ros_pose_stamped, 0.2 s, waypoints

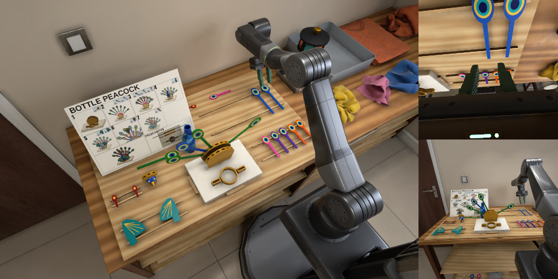R 656 -112 130, -50 0 -87, 0 -100 0, 32. Base. Camera 62 513 944, 46 -27 -85, -48 -88 2
pose: {position: {x: 0.6556, y: -0.1116, z: 0.1300}, orientation: {x: 0.966, y: -0.001, z: -0.259, w: 0.000}}
gripper: {position: 0.0317}
base: {forward: 0.0000, left: 0.0000, turn_left: 0.000}

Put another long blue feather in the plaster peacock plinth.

pose: {position: {x: 0.6445, y: -0.1110, z: 0.1113}, orientation: {x: 0.966, y: -0.001, z: -0.259, w: 0.000}}
gripper: {position: 0.0207}
base: {forward: -0.0001, left: 0.0001, turn_left: 0.000}
